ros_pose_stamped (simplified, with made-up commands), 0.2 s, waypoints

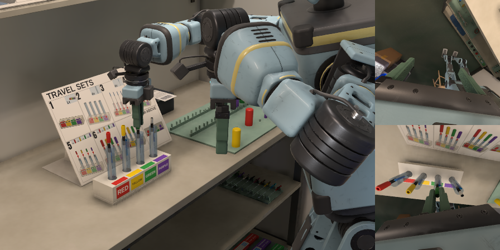R 516 -156 194, 0 0 -100, -23 -97 0, 11. L 280 324 381, 0 0 -100, 0 -100 0, 110. Base. Camera 298 1267 807, 5 -92 -40, -100 -5 1
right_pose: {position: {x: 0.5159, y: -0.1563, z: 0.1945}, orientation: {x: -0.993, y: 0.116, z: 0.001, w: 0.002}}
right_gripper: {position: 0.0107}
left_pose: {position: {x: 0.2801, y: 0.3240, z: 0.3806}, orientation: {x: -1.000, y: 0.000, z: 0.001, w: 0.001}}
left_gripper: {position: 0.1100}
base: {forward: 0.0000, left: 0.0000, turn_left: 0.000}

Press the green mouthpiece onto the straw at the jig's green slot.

right_pose: {position: {x: 0.5153, y: -0.1563, z: 0.1982}, orientation: {x: -0.993, y: 0.121, z: 0.002, w: 0.002}}
right_gripper: {position: 0.0000}
left_pose: {position: {x: 0.2796, y: 0.3240, z: 0.3807}, orientation: {x: -1.000, y: 0.000, z: 0.000, w: 0.000}}
base: {forward: -0.0006, left: -0.0005, turn_left: 0.000}
